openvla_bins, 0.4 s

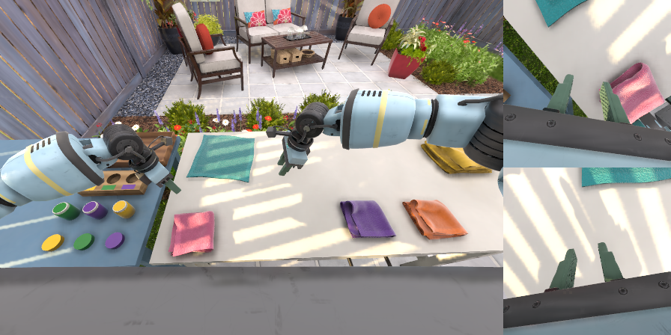R 105 0 593, -23 57 79, -1 -81 58, 33. L -264 62 573, 21 60 77, 72 44 -54, 41. Base. Head 0 52. Camera 1360, 0 -62 -78

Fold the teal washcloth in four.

98 126 140 128 127 129 77 130 109 143 143 154 170 88 128 128 128 128 128
